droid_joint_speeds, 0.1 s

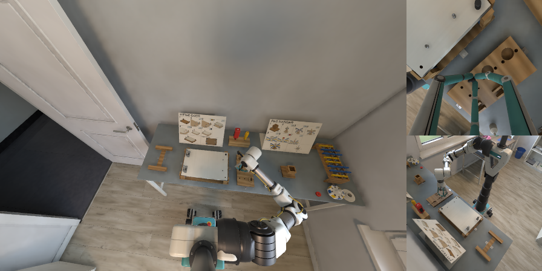R joints 25 50 -35 122 58 -100 124, 474 -274 917, 5 8 -100, 24 -97 -7, 8, tips 0 -10 199, 6 4 197, -12 9 200. Torso joints 469. Base. Camera 49 -5 1983, 57 4 -82, 6 -100 0

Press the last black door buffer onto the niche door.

[-0.47, 0.35, 0.36, 0.25, 0.41, 0.80, -1.16, 1.00, 0.000, 0.000, 0.000, 0.000, 0.000, 0.000, 0.000, 0.000, 0.000, 0.000, 0.000, 0.000, 0.00]
